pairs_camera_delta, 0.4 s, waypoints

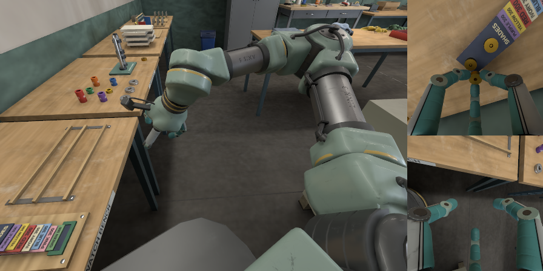R -134 -7 497, -46 43 78, 35 -72 60, 72, tips 0 -44 146, 38 22 147, -38 22 146. L -712 360 187, -1 75 66, 16 66 -74, 20, tips 0 18 146, 15 -9 146, -16 -9 146. Base. Camera 466, 0 -75 -67

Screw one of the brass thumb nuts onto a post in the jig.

R: position x=+0 y=+0 z=+0 rotation rx=+0.0 ry=-0.1 rz=+0.0 grip=+1 thumb thumb_x=+0 thumb_y=-1 thumb_z=+0 index index_x=+1 index_y=+0 index_z=+0 middle middle_x=+0 middle_y=+0 middle_z=+0 | L: position x=+73 y=-75 z=+62 rotation rx=+0.4 ry=+4.4 rz=+3.8 grip=-15 thumb thumb_x=+0 thumb_y=-7 thumb_z=-3 index index_x=-6 index_y=+4 index_z=-3 middle middle_x=+6 middle_y=+5 middle_z=-3 | base forward=+0 left=+0 turn_left=+0.0
